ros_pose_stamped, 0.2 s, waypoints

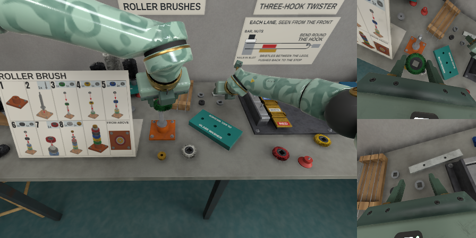R 775 -202 74, 71 1 -70, 1 -100 -1, 62. L 525 46 226, 46 12 -88, 26 -97 1, 52. Base. Head 0 46. Camera 170 0 518, 70 0 -72, 0 -100 0
right_pose: {position: {x: 0.7749, y: -0.2021, z: 0.0737}, orientation: {x: -0.923, y: -0.002, z: -0.384, w: 0.007}}
right_gripper: {position: 0.0624}
left_pose: {position: {x: 0.5255, y: 0.0462, z: 0.2263}, orientation: {x: -0.961, y: -0.128, z: -0.243, w: 0.030}}
left_gripper: {position: 0.0516}
base: {forward: 0.0000, left: 0.0000, turn_left: 0.000}
head: {pan: 0.002, tilt: 0.800}

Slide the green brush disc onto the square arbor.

right_pose: {position: {x: 0.7749, y: -0.2023, z: 0.0741}, orientation: {x: -0.923, y: -0.002, z: -0.384, w: 0.006}}
left_pose: {position: {x: 0.5443, y: 0.0511, z: 0.2266}, orientation: {x: -0.958, y: -0.123, z: -0.256, w: 0.031}}
left_gripper: {position: 0.0477}
head: {pan: 0.000, tilt: 0.799}
